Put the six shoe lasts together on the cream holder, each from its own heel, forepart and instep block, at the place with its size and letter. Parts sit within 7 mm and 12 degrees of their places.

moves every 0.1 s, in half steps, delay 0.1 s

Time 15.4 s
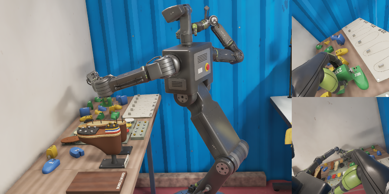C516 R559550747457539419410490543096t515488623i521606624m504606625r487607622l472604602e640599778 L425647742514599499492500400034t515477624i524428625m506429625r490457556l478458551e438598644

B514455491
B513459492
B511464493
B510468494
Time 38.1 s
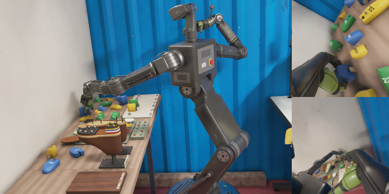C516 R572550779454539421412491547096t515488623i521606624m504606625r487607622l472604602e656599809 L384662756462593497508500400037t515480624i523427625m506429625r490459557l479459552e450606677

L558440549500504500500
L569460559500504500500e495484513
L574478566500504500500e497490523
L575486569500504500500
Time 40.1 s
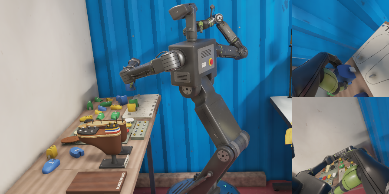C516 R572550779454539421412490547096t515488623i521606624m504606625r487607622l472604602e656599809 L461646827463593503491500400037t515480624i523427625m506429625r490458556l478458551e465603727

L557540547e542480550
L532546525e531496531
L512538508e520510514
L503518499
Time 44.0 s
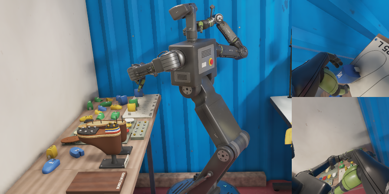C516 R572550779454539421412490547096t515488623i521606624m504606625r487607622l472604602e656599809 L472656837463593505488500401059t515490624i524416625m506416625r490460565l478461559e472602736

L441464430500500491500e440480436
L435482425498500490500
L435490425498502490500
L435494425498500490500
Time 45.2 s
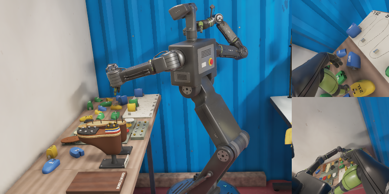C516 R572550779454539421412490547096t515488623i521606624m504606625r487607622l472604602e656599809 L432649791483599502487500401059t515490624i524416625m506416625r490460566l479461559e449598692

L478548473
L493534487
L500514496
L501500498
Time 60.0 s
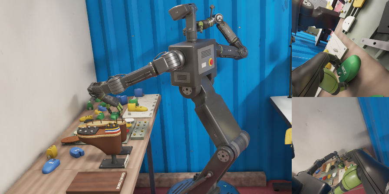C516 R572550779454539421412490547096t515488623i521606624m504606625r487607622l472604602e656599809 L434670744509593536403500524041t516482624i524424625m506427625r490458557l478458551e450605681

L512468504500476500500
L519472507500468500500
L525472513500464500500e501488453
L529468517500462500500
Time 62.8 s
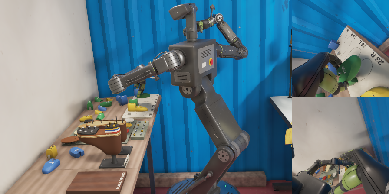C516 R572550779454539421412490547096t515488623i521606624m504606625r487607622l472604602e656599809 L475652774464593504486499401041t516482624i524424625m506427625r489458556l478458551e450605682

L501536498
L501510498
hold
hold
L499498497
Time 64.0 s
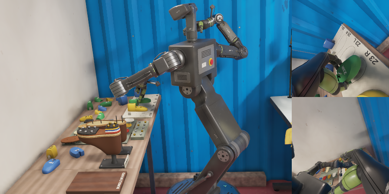C516 R572550779454539421412490547096t515488623i521606624m504606625r487607622l472604602e656599809 L476659774464593504486499401041t516482624i524424625m506427625r489458556l478458551e452611681

L491504500498502499500
L491506500
L495508497
L497510496
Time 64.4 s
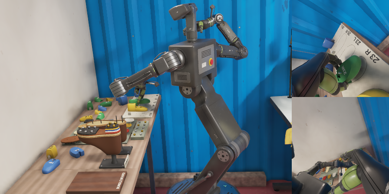C516 R572550779454539421412490547096t515488623i521606624m504606625r487607622l472604602e656599809 L474660774464593504485498401041t515482624i524424625m506427625r490457556l478458551e452610681

L499510497e498498499
L498510499
L498510499
L499514497
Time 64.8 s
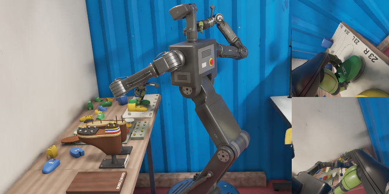C516 R572550779454539421412490547096t515488623i521606624m504606625r487607622l472604602e656599809 L474662774464593504485499401041t515482624i524424625m506427625r490457556l478458551e452611681

L497514496
L497516496t505465489
L496516498
L496518498
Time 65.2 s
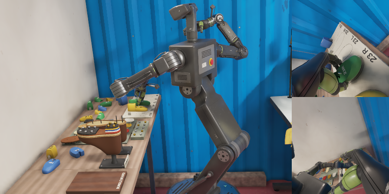C516 R572550779454539421412490547096t515488623i521606624m504606625r487607622l472604602e656599809 L474664774464593504485499401041t514482624i524424625m506427625r490457556l478458551e452612681

L496516498
L496516498
L496518498
L496518498
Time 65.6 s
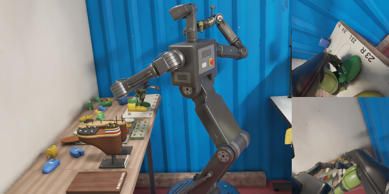C516 R572550779454539421412490547096t515488623i521606624m504606625r487607622l472604602e656599809 L474666774464593504485499401041t515482624i524424625m506427625r490457556l478458551e453613681

L497518496
L497522496
L496526498
L496500498
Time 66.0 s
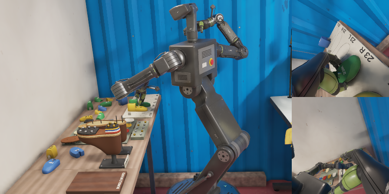C516 R573550779454539421412490547096t515488623i521606624m504606625r487607622l472604602e656599809 L474667774464593505485499401041t514482624i524425625m506427624r490457556l478458551e453614681

hold
Lt504464489i498519496
hold
hold
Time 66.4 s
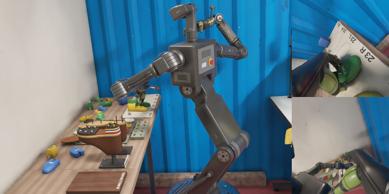C516 R572550779454539421412490547096t515488623i521606624m504606625r487607622l472604602e656599809 L474667774464593504485498401041t515483624i524425625m506428624r490457556l478458551e453613681

hold
L497500496t501479496i499511498m500509498
L497498496t500498500i500501500m500501500
L497498496t500502500i500498500m500498500
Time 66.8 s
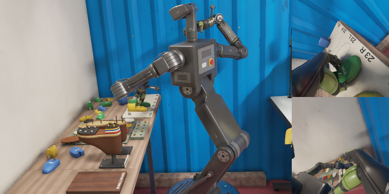C516 R572550779454539421412490547096t515488623i521606624m504606625r487607622l472604602e656599809 L474667774464593504485499401042t515483624i524425625m506428625r490457556l478458551e453613681

Lt500504500i500496500m500496500
Lt500508500i500492500m500492500r500501502l500501501
Lt500506500i499493500m500492500r500502503l500501504
Lt500502500i499497500m500495500r501503505l500501503
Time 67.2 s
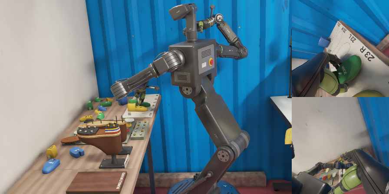C516 R572550779454539421412490547096t515488623i521606624m504606625r487607622l472604602e656599809 L474667774464593504485498401051t515488624i525420625m507423625r490457557l478459551e453613680

Lt500499500i499501500r500501506l501501505
Lt500498500l501500503
L503498499i500501500r500500504l500500503
Lr500500502l500500502
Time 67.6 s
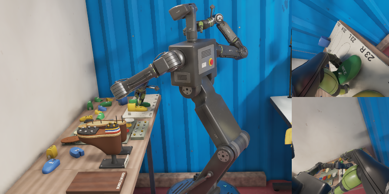C516 R572550779454539421412490547096t515488623i521606624m504606625r487607622l472604602e656599809 L474667774464593504485498401057t515490624i523417625m507418625r490459563l478460556e453613681

Lr500500502
Lr500500501
L498498499l501500501
L499484497t500511500i500489500m500489500
L498456495
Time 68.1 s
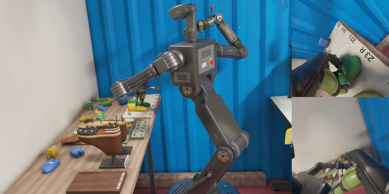C516 R572550779454539421412490547096t515488623i521606624m504606625r487607622l472604602e656599809 L474667774464593504485498401057t515489624i524417625m507418625r490459566l478460559e453613681

L490438484500494500500m500491500l500501501
L479434467500484500500
L467442450500474500500
L456450433499468502500e492468449
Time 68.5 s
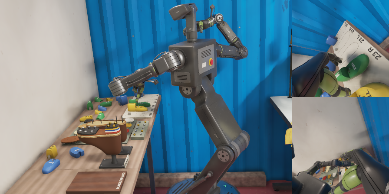C516 R572550779454539421412490547096t515488623i521606624m504606625r487607622l472604602e656599809 L471654770464593501493499400078t515500624i524407625m507407625r490460566l478461560e451608678

L449460423499464502500e495468439
L445466418499464502500e500468433
L446474417499464502500
L445474418499464502500
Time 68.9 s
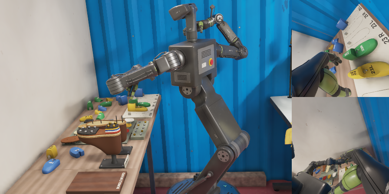C516 R572550779454539421412490547096t515488623i521606624m504606625r487607622l472604602e656599809 L460646753464593491519498402078t515500624i524407625m507407625r490460566l478461560e450602665

L446476421499462502500
L446474421499462502500
L447476419498464504500
L447476419498464504500
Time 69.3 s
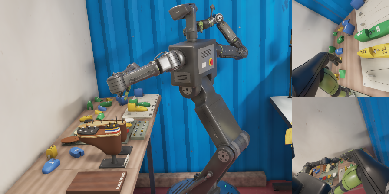C516 R572550779454539421412490547096t515488623i521606624m504606625r487607622l472604602e656599809 L448640735466592481546499411078t515500624i524407625m507407625r490460566l478461560e453596651

L449476418497462501500
L451474419499462502500
L452474418499462502500
L453476416499462502500
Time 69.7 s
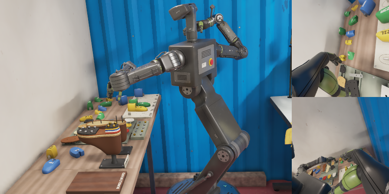C516 R572550779454539421412490547096t515488623i521606624m504606625r487607622l472604602e656599809 L438635717472592471569499428078t515500624i524407625m507407625r490460566l478461560e459590638

L455474417499462502500
L456474418499464502500
L457476416497464501500
L458476414497462501500
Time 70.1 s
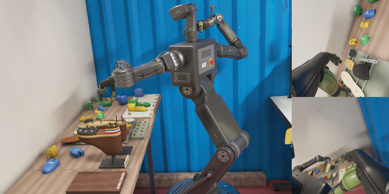C516 R572550779454539421412490547096t515488623i521606624m504606625r487607622l472604602e656599809 L428630698480591464586499450078t515500624i524407625m507407625r490460566l478461560e466585628

L461474413497462501500
L464474412497464501500
L465474413498464499500
L466474411498462499500
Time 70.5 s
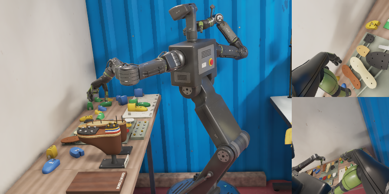C516 R572550779454539421412490547096t515488623i521606624m504606625r487607622l472604602e656599809 L420625679491590458597499476078t515500624i524407625m507407625r490460566l478461560e472580621

L467474410497462501500
L470476409497464501500
L472476410496464500500
L472474410496462500500
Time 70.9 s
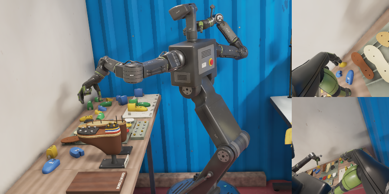C516 R572550779454539421412490547096t515488623i521606624m504606625r487607622l472604602e656599809 L414619658503590456600498504078t515500624i524407625m507407625r490460566l478461560e478577617

L473474408498462499500e508500493
L473476408498464499500e505504494
L474478409497464501500
L474478413497462501500
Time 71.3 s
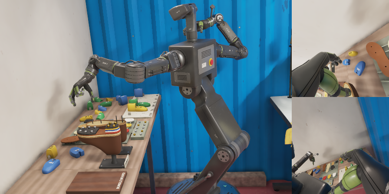C516 R572550779454539421412490547096t515488623i521606624m504606625r487607622l472604602e656599809 L408614638516589458595498532078t515500624i524407625m507407625r490460566l478461560e480576615

L477486421496462500500
L481496432496464500500
L481514439497468501500
L482534442497474501500
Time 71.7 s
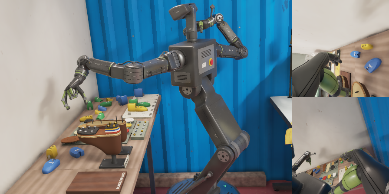C516 R572550778454540421412490547096t515488623i521606624m504606625r487607622l472604602e656599809 L404612621528588462582499557078t515500624i524407625m507407625r490460566l478461560e478577617

L485560450497482501500
L488584462
L491590478
L496578489
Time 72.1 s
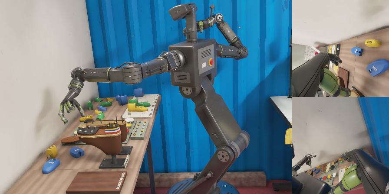C516 R572550778454540421412490547096t515488623i521606624m504606625r487607622l472604602e656599809 L401627611532588464575499566078t515500624i524407625m507407625r490460566l478461560e476578618

L500552500
L501520503
L501502503
hold
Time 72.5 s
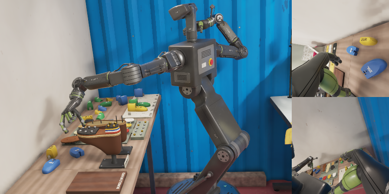C516 R572550778454540421412490547096t515488623i521606624m504606625r487607622l472604602e656599809 L401637610531588464576500565078t515500624i524407625m507407625r490460566l478461560e476579618

hold
hold
hold
L500496504
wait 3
L500522504500498500500
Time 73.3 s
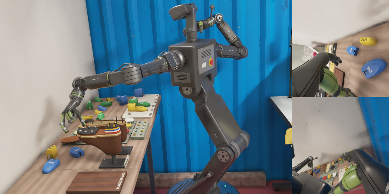C516 R572550778454540421412490547096t515488623i521606624m504606625r487607622l472604602e656599809 L401637610531588464576500565078t515500624i524407625m507407625r490460566l478461560e476579618

L503548504
L504562504501498498500
L504562504501496498500
L503556504
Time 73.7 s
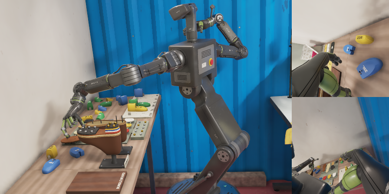C516 R572550778454540421412490547096t515488623i521606624m504606625r487607622l472604602e656599809 L402647611533588465574499567078t515500624i524407625m507407625r490460566l478461560e473581620

L503546504
L503542504
L502542501
L501542503
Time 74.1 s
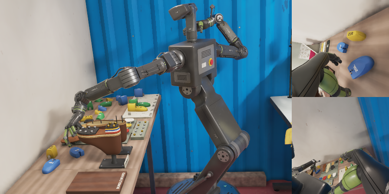C516 R572550778454540421412490547096t515488623i521606624m504606625r487607622l472604602e656599809 L402657611533588466574499568078t515500624i524407625m507407625r490460566l478461560e472583622

L501542503
L501540503
L501536503
L499520502
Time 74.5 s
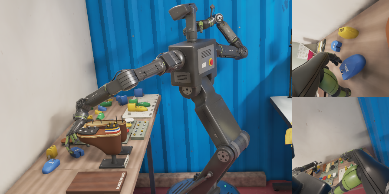C516 R572550779454540421412490547096t515488623i521606624m504606625r487607622l472604602e656599809 L402667611533588466574499567078t515500624i524407625m507407625r490460566l478461560e470586624

hold
L502498501
hold
Lt500494500i500506500m500506500
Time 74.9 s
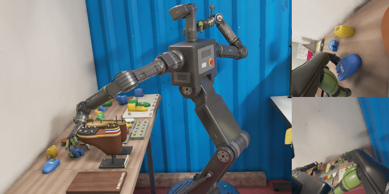C516 R572550779454540421412490547096t515488623i521606624m504606625r487607622l472604602e656599809 L402670611533588466574499567078t515500624i524407625m507407625r490460566l478461560e469588625

Lt500488500i500512500m500512500
Lt500488500i500512500m500512500
Lt500488500i500512500m500512500
Lt500489500i500512500m500512500
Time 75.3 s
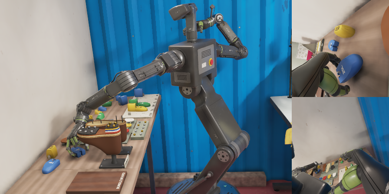C516 R572550778454540421412490547096t515488623i521606624m504606625r487607622l472604602e656599809 L402670611533588466574499567058t515490624i524417625m507417625r490460566l478461560e469588625

Lt500490500i500512500m500511500
Lt501495499i500503499m500500499
Lt502480496i499507498m499504497r500500498l501499498
Lt503466492i498513497m499510496r500500497
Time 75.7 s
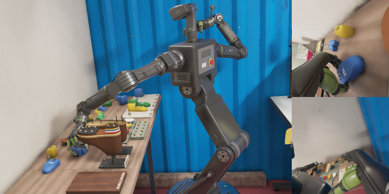C516 R572550779454540421412490547096t515488623i521606624m504606625r487607622l472604602e656599809 L402670611533588466574499567047t514487625i524424626m507426626r490460566l478461560e469588625

Lt503466491i498517497m499514496l501500497
Lt504465490i498522496m500517495r500500497l500500498
Lm500518495r500500497l500500498
Ll500500498
Lt504464489m499516495r500500497l501499498
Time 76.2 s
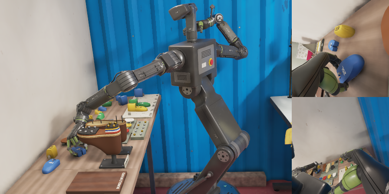C516 R572550778454540421412490547096t515488623i521606624m504606625r487607622l472604602e656599809 L402670611533588466574499567045t515484624i524422625m506425625r490460562l479460556e469588625

hold
L499492502r500499497l500499498
L500466500
L502436501
L502408501r500499498l500499498
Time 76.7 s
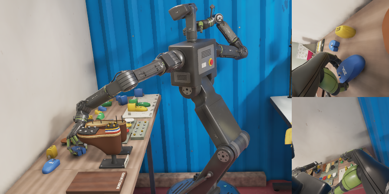C516 R572550778454540421412490547096t515488623i521606624m504606625r487607622l472604602e656599809 L402667611533588466574499567045t515484624i524422626m506426625r490459558l479459553e469587624

L503392504
L504386506
L504388511r499499499
L508392520
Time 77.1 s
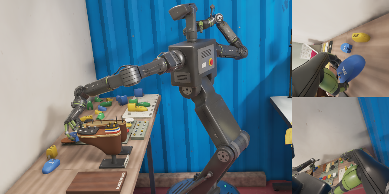C516 R572550778454540421412490547096t515488623i521606624m504606625r487607622l472604602e656599809 L403646611533588465574499567045t515484624i524422626m506426625r490458556l478458551e474580619

L512396530
L516408544500506500500
L522426558500514500500
L527450567498524499500
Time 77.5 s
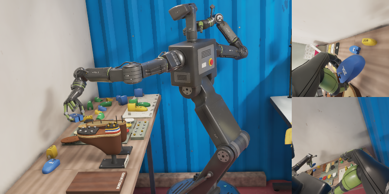C516 R572550778454540421412490547096t515488623i521606624m504606625r487607622l472604602e656599809 L405624617532588465575499566045t515484624i524422626m506426625r490458556l478458551e477577617

L528472573498532499500e512498490
L531492585500536500500e508502493
L535504596501536498500e501502498
L538508602501534498500e492504503
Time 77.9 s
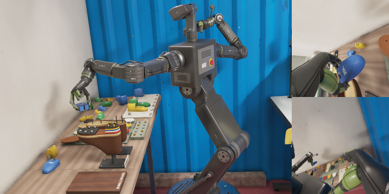C516 R572550778454540421412490547096t515488623i521606624m504606625r487607622l472604602e656599810 L411617636522588457590500544045t515484624i524422626m506426625r490458556l478458551e479576616

L539512605500532500500
L538512607500532500500
L537510604501532498500
L537510604501534498500
